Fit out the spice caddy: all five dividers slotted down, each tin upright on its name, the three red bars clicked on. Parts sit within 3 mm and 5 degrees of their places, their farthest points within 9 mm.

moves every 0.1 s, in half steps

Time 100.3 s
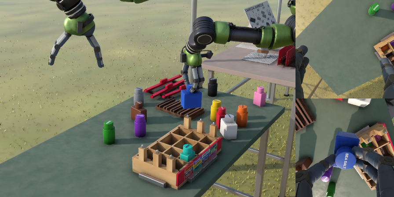C523 R538629599502600499551498414026t500478644i512521646m488521646e632574594 L444586545484599505597515519126t500575645i512426647m488426647e518519511

R458510358496426500500
R467518357498430501500
R475528359497436499500
R485546376497444499500
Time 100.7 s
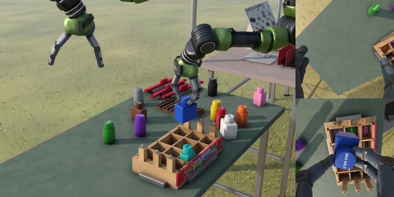C523 R532632578503600499580497439026t500478644i512521646m488521646e626575595 L444586545484599505597515519126t500575645i512426647m488426647e518519511

R492560400497454499500
R498564437498470501500
R500554468498482501500
R500536488
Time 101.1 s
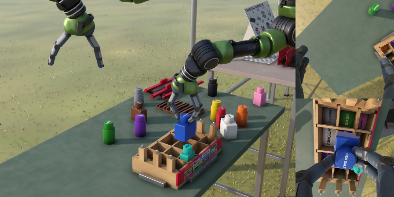C523 R530642562503600500593497462026t500478644i512521646m488521646e622575594 L444586545484599505597515519126t500575645i512426647m488426647e518519511

hold
hold
hold
R503498501
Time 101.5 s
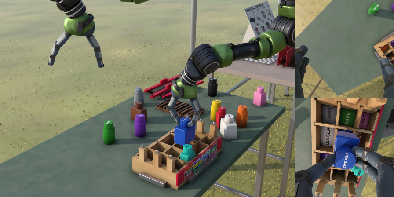C523 R530645562503600499593497464026t500478644i512521646m488521646e621575594 L444586545484599505597515519126t500575645i512426647m488426647e518519511

R503500501498500501500
R504510500t500519494m500483494
R504524500
R504540500
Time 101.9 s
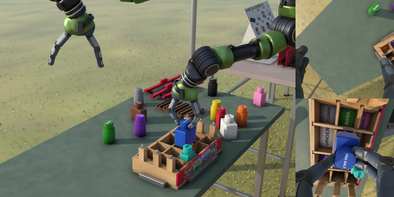C523 R530648562503600499593497464027t500478645i512521646m488521646e622575594 L444586545484599505597515519126t500575645i512426647m488426647e518519511

R502550499
R502554499
R502548499
R502534499
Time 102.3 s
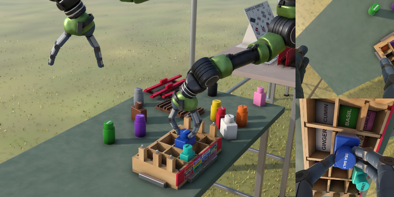C523 R530657562503600499593496464027t500478645i512521646m488521646e620575593 L444586545484599505597515519126t500575645i512426647m488426647e518519511

R502520499
hold
R503502501
hold
hold
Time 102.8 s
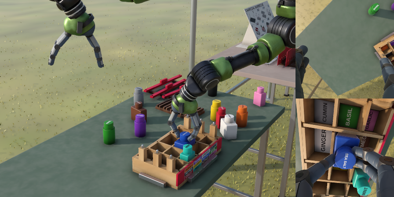C523 R530659562503600499593497464027t500478645i512521646m488521646e619575592 L444586545484599505597515519126t500575645i512426647m488426647e518519511

hold
Rt500515495i500487496m500487496
Rt500505499i500495499m500496499
Rt500499500i500501500m500501500
R502496499t500498500i500502500m500502500
R502482499t500497500i500503500m500503500
R505464504500502500500t500496500i500504500m500504500
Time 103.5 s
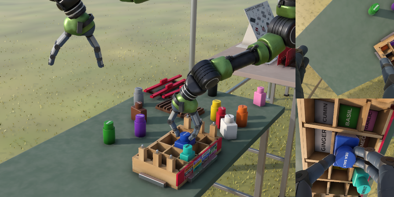C523 R530658562503600499593497463032t500475645i512524647m488524647e619575593 L444586545484599505597515519126t500575645i512426647m488426647e518519511

R510450524500508500500t500493500i500507500m500506500
R518444550500518500500t500495500
R529454585500528500500
R540468616500538500500
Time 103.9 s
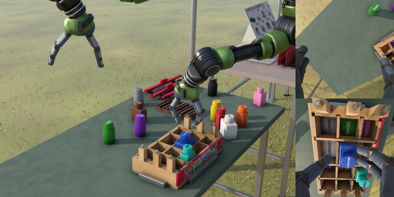C523 R533649572503600498588496453044t500469645i512530647m488530647e625575595 L444586545484599505597515519126t500575645i512426647m488426647e518519511

R547482635500546500500
R549492643501552502500
R549496643503556501500
R549500643503560501500
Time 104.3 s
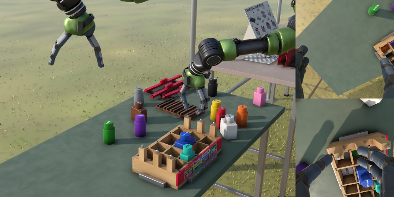C523 R540647593502600497573496431044t500469645i512531647m488530647e636574595 L444586545484599505597515519126t500575645i512426647m488426647e518519511

R547500644503562501500
R548500646504566500500
R548500646504568500500
R548498646504570500500
